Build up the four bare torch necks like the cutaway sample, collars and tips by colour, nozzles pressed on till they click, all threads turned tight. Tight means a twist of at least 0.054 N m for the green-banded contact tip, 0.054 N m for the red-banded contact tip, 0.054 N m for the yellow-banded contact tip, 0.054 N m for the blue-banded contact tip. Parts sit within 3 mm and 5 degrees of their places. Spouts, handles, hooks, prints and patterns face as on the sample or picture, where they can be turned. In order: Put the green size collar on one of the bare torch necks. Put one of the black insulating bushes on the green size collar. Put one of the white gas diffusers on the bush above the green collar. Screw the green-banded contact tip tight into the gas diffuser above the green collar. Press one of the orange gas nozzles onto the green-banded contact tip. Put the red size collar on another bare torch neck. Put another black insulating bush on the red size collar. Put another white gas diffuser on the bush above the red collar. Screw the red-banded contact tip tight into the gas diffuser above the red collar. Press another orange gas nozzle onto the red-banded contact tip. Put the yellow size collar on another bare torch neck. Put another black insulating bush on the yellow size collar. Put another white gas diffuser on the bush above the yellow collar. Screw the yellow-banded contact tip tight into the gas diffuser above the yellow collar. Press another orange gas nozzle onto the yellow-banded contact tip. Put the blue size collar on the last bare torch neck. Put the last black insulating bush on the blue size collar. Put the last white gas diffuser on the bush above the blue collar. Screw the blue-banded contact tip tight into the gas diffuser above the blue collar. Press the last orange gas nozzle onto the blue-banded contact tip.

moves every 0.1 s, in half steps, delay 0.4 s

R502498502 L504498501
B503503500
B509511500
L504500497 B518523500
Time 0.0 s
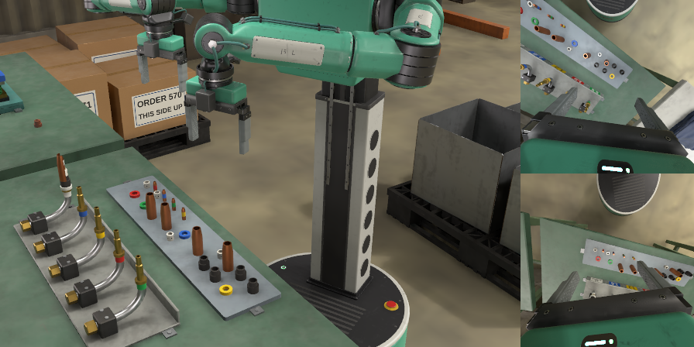C528 R435652639500600499585500447110e386611717 L475646542500600500584501447110e568604549

B527533500
B534540501
B538545501
R502498502 B539547501
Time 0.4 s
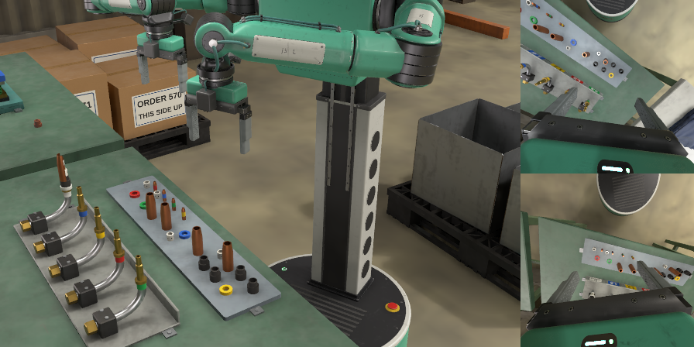C528 R436652637500600499585499447110e387611715 L475646540500600500584500446110e568604547

B537545500
B533540500
B527533500
B519523501
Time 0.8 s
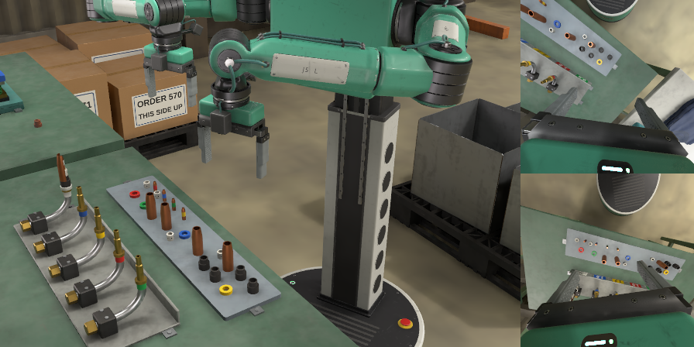C528 R444652612500600500585500447110e394611694 L484647515500600501585501447110e576604527

B510512501
hold
hold
hold
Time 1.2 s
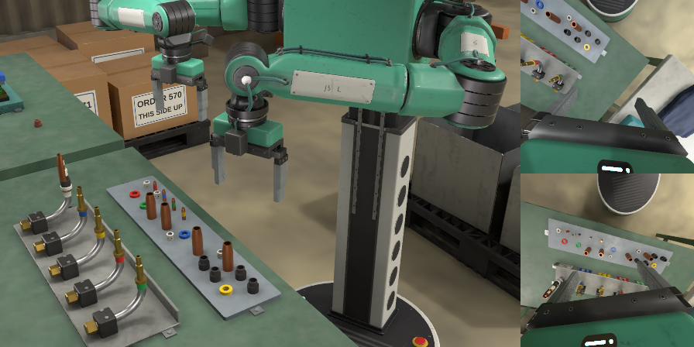C528 R451652593500600500585500447110e401611673 L491647496500600501585501447110e583604505

hold
hold
hold
hold
